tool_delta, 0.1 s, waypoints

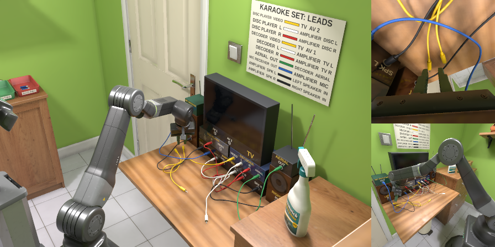R -25 961 1510, -5 94 35, -99 0 -13, 21. Base. Camera 1822, 0 49 87, 100 1 0

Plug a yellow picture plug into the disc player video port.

R486491502504490509500 B500500500
